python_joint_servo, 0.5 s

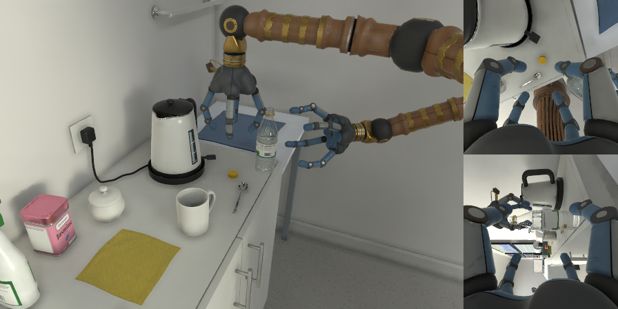R joints 20 71 -113 66 35 37 -96, 802 192 115, 21 98 0, -69 15 -71, 152, tips 0 -85 179, 86 0 179, 0 86 179, -86 0 179. L joints -20 87 88 68 -86 -91 103, 828 410 177, 0 0 -100, 87 -49 0, 84, tips 0 52 179, 52 0 179, 0 -52 179, -52 0 179. Torso joints 305. Camera 0 777 619, 79 -35 -51, -39 -92 3
right.servo_j([0.346, 1.234, -1.967, 1.151, 0.606, 0.646, -1.682])
right.gripper.move(0.152)
right.move_thumb(0.000, -0.085, 0.179)
right.move_index(0.086, 0.000, 0.179)
right.move_middle(0.000, 0.086, 0.179)
right.move_ring(-0.086, 0.000, 0.179)
left.servo_j([-0.341, 1.515, 1.528, 1.181, -1.501, -1.587, 1.794])
left.gripper.move(0.084)
left.move_thumb(0.000, 0.052, 0.179)
left.move_index(0.052, 0.000, 0.179)
left.move_middle(0.000, -0.052, 0.179)
left.move_ring(-0.052, 0.000, 0.179)
torso.move(0.305)

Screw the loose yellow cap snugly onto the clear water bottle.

right.servo_j([0.157, 1.199, -1.927, 0.946, 0.632, 0.672, -1.663])
right.gripper.move(0.127)
right.move_thumb(0.000, -0.072, 0.179)
right.move_index(0.075, 0.000, 0.179)
right.move_middle(0.000, 0.075, 0.179)
right.move_ring(-0.075, 0.000, 0.179)
left.servo_j([-0.342, 1.420, 1.571, 1.156, -1.430, -1.508, 1.806])
left.gripper.move(0.068)
left.move_thumb(0.000, 0.044, 0.179)
left.move_index(0.045, 0.000, 0.179)
left.move_middle(0.000, -0.045, 0.179)
left.move_ring(-0.045, 0.000, 0.179)
torso.move(0.307)
